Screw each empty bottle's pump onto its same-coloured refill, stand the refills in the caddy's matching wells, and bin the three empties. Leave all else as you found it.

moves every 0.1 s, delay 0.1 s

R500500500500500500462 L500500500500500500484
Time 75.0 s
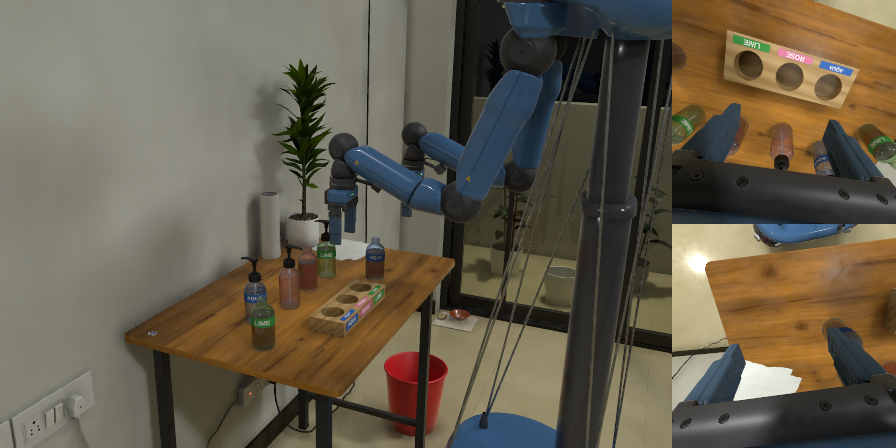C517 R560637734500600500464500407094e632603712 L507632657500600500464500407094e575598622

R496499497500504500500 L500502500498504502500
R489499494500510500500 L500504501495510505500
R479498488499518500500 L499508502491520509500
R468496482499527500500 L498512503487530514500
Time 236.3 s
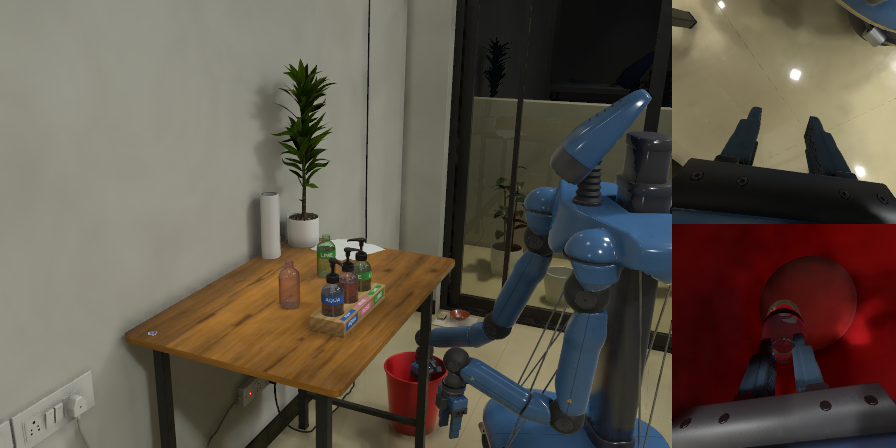C517 R587842813500600500423500437023e641747767 L586786671496600502535503407050e658752641

hold
hold
hold
hold
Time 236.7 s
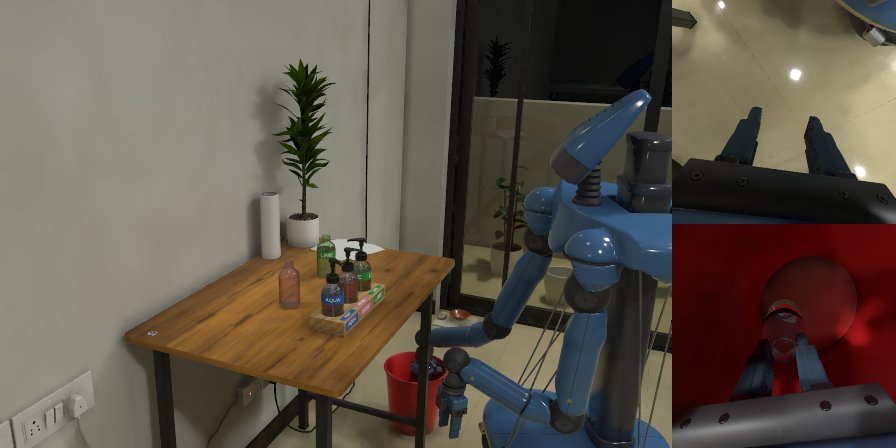C517 R587842813500600500423500436036e641747767 L586786671496600502535503407050e658752641

hold
hold
hold
R500494500
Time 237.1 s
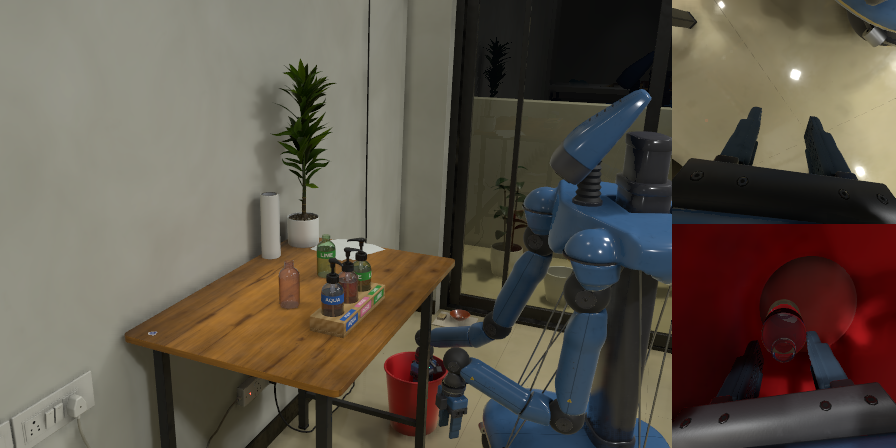C517 R587842813500600500423500436050e641747767 L586786671496600502535503407050e658752641

R500486500
R499475499
R498465498
R496456497
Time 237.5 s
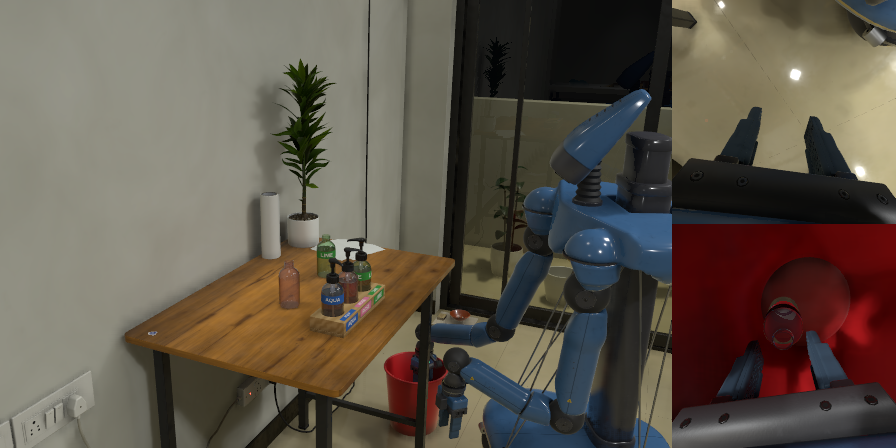C517 R587834813500600500423500436050e644748765 L586786671496600502535503407050e658752641

R494450496
R494448495
R495448494
R502450493503498499500
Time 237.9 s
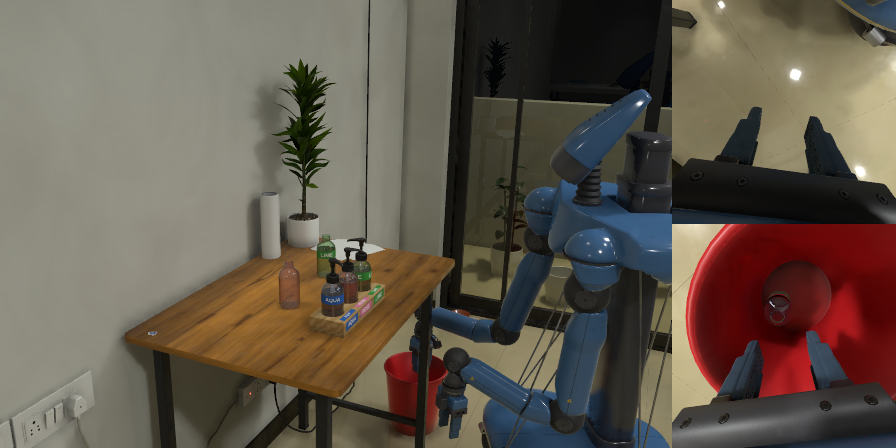C517 R584812811500600501423500436050e647749761 L586786671496600502535503407050e658752641

R512454491507496497500
R526461486511492496500
R537468480514489495500
R542474472513487495500
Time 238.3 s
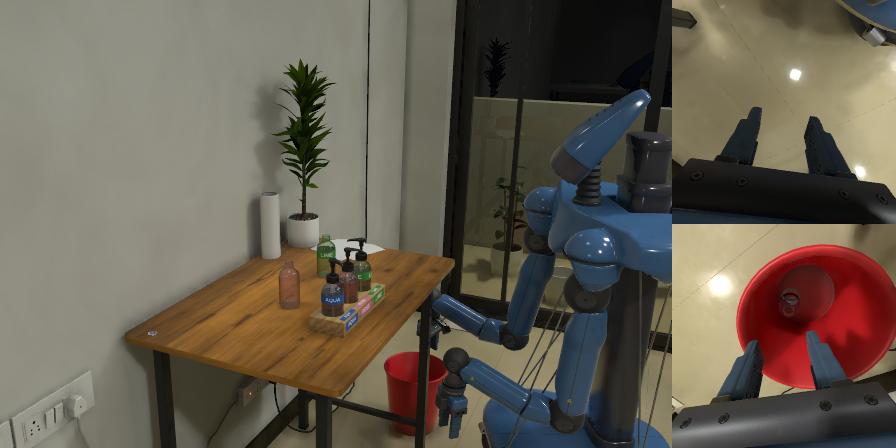C517 R594791805503599517431514429050e657752752 L586786671496600502535503407050e658752641

R542479465511486495500
R540483460508484495500
R537486456505482495500
R532489452502480496500
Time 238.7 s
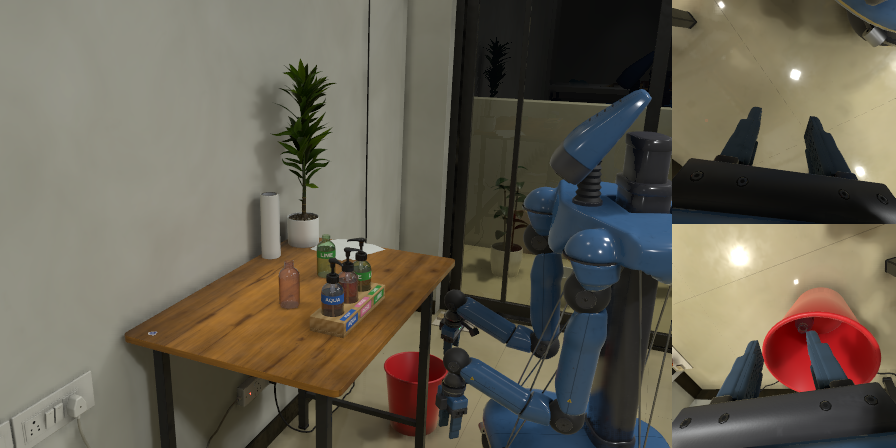C517 R612783788504595530451528417050e680751741 L586786671496600502536503407050e658752641

R527492448500477498500
R518495444496474499500
R508496441492473500500
R496496439490474502500
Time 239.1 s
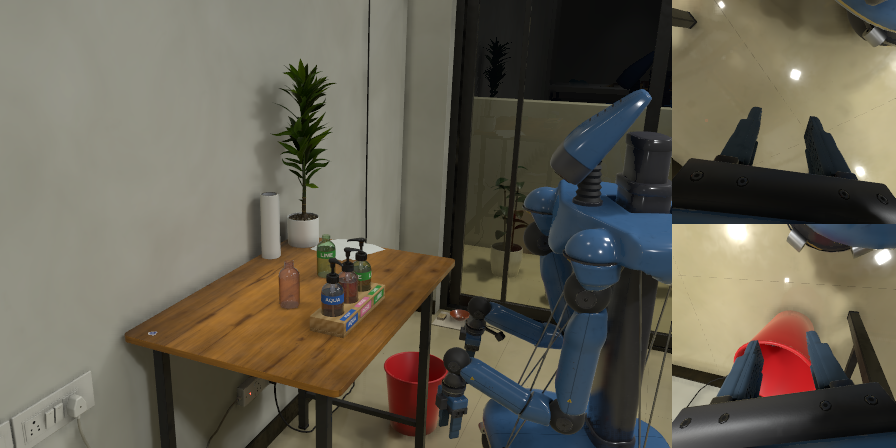C517 R620780767496596528480526406050e697746743 L586786671496600502535503407050e658752641

R486494439488476503500
R478491440487480504500
R473488442487483504500
R472484445488485505500
